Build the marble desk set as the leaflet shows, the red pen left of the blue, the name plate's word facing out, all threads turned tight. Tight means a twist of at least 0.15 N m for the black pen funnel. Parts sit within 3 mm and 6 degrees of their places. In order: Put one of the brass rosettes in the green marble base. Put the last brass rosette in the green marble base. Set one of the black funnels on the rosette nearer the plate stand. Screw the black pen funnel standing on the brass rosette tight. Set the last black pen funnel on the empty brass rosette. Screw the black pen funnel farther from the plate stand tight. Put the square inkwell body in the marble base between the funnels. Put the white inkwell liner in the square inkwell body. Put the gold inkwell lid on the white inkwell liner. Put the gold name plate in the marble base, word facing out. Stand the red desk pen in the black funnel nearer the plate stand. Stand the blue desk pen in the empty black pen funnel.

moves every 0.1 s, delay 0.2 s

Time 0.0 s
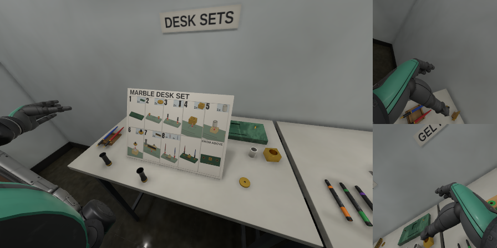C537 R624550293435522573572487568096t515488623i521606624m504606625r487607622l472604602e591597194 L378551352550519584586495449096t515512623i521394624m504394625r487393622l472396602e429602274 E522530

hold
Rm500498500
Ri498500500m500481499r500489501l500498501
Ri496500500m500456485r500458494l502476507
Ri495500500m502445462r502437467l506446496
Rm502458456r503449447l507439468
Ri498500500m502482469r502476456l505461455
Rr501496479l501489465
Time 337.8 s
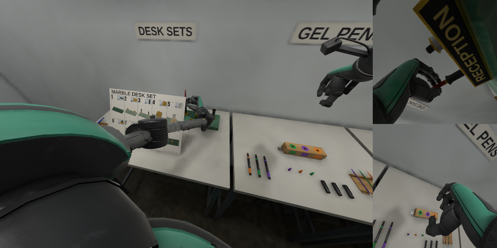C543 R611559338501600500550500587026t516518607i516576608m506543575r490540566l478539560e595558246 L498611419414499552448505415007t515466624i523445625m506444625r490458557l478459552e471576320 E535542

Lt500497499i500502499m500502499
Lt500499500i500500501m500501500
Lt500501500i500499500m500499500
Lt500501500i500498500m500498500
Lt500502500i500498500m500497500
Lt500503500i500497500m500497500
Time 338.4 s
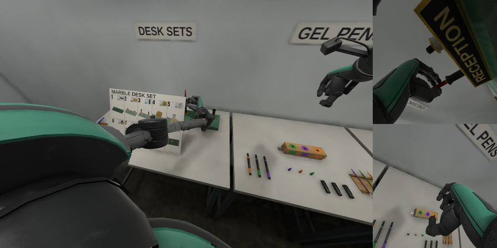C543 R611559338501600500550500587026t516518607i516576608m506543575r490540566l478539560e595558246 L498611419414499552448505415009t515467625i524444626m506443625r490458557l478459552e471576320 E535542

Lt500508500i500490500m500491500r500500502l501501502
Lt500505500r500500504l501501504
Lr500501504l500501503
Lr500500504
Lm500499500r500500502l500500502
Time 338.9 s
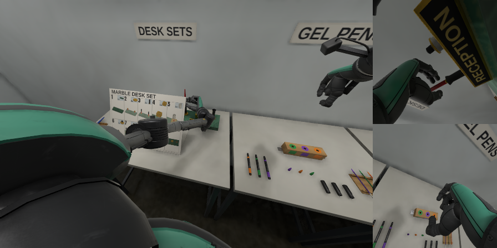C543 R611559338501600500550500587026t516518607i516576608m506543575r490540566l478539560e595558246 L498611419414499552448505415025t514474625i524434626m506434625r490458560l479460555e471576320 E535542

Lr500500502
L503499497r500500502
L510498493l501500502
L517497490
L521495488r500501501
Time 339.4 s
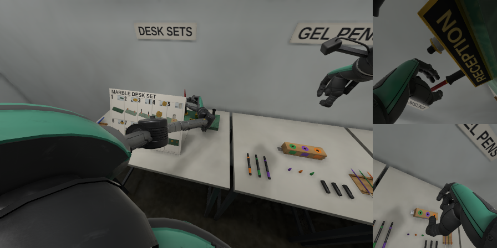C543 R611559338501600500550500587026t516518607i516576608m506543575r490540566l478539560e595558246 L499611418414499552448505415026t515474625i524433626m506433625r490458564l478460557e471576319 E535542

L520495487l500500501
L517497489
L511498493r500501501
L505499497
hold
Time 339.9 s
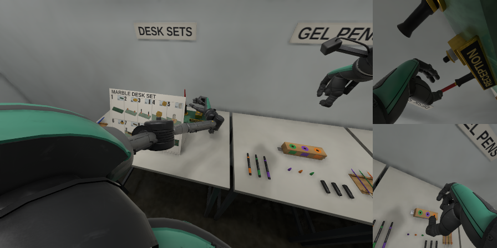C543 R611559338501600500550500587026t516518607i516576608m506543575r490540566l478539560e595558246 L509609412415499552448505415026t515474625i524433626m506433625r490459565l478460559e476576318 E535542

hold
hold
L505495490498500493500
L511490481496499485500
L514486473495498480500
L517483468495497476500e485501503
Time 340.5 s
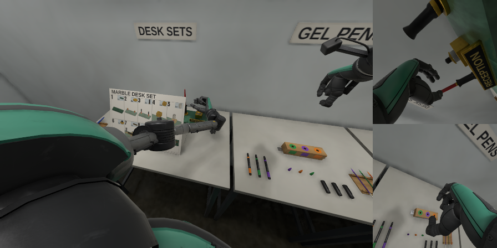C543 R611559338501600500550500587026t516518607i516576608m506543575r490540566l478539560e595558246 L511609410415503552448506415026t515474625i524433626m506433625r490460566l478460559e476576318 E535542

L518482466494497474500
L518481466493497474500
L518482466493497474500
L518483466493497473500
L517485465493497473500
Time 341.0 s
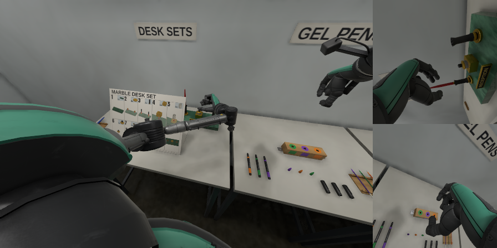C543 R611559338501600500550500587026t516518607i516576608m506543575r490540566l478539560e595558246 L520601393424545546457518412026t515474625i524433626m506433625r490460566l478460559e467578319 E535542

L517486466493496474500
L517487466493497474500
L517489466493497474500
L516491466493497474500
L516494466494497474500e499514485
